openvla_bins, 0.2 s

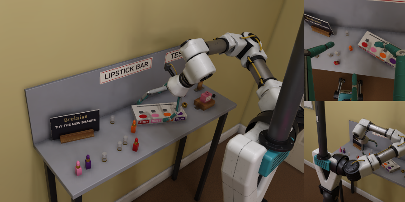R 11 13 1178, -52 42 74, 84 10 53, 133, tips 0 -72 199, 63 37 199, -63 37 199. Base. Camera 858, 11 -82 -56

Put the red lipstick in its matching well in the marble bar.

126 128 125 128 127 127 160 128 134 128 122 125 128 133 125 128 128 128 128
